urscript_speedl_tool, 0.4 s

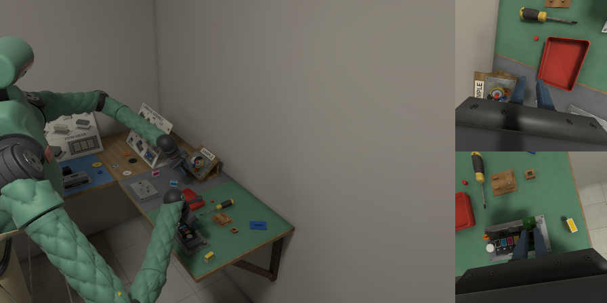R -100 1058 1199, 38 88 28, 59 0 -81, 13. L -174 1001 1555, 45 87 19, -69 48 -54, 22. Base. Camera 1177, 2 49 87, 100 -4 0

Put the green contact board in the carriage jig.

speedl(in_tool([-0.077, 0.014, 0.091, 0.00, 0.00, 0.00]), a=5) # right
rq_move(255) # right
speedl(in_tool([0.001, 0.000, 0.000, 0.00, 0.00, 0.00]), a=5) # left
rq_move(204) # left
set_base([0.000, 0.000, 0.000])
